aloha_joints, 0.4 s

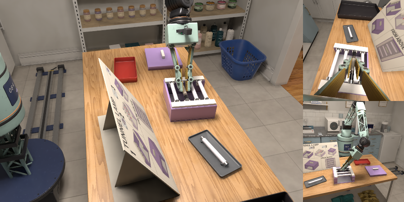R joints 7 52 88 -48 51 -55, 876 -296 99, -7 -57 -82, -99 12 0, 14. Torso joints 160. Camera 564 -1068 697, 17 75 -64, 97 -23 -1
[0.117, 0.912, 1.541, -0.841, 0.887, -0.957, 0.08, 0.160]

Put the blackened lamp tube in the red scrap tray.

[0.117, 0.897, 1.539, -0.831, 0.899, -0.974, 0.00, 0.160]
